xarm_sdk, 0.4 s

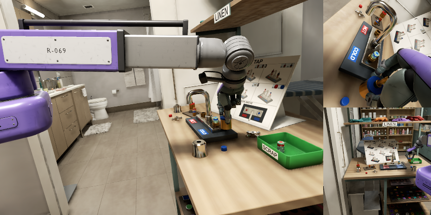R 638 -220 102, 0 1 -100, 58 81 1, 27, tips 15 25 121, 24 67 123, 6 67 123, -8 29 64, -17 31 56. Base. Camera 180 -666 304, 45 87 -22, 87 -48 -13
arm.set_servo_cartesian([638.4, -220.0, 102.4, 179.6, -0.2, 144.3])
arm.set_gripper_position(243)
arm.move_thumb(14.7, 25.3, 121.3)
arm.move_index(23.7, 67.2, 122.8)
arm.move_middle(5.6, 66.7, 122.5)
arm.move_ring(-8.1, 29.0, 64.1)
arm.move_little(-17.1, 30.6, 56.4)
base.move(0.0, 0.0, 0.0)

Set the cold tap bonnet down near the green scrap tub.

arm.set_servo_cartesian([600.1, -298.9, 65.1, 180.1, -0.1, 126.1])
arm.set_gripper_position(107)
arm.move_thumb(16.9, 44.4, 114.8)
arm.move_index(21.9, 55.3, 120.0)
arm.move_middle(5.4, 56.1, 119.3)
arm.move_ring(-8.6, 29.4, 62.2)
arm.move_little(-16.3, 30.3, 58.2)
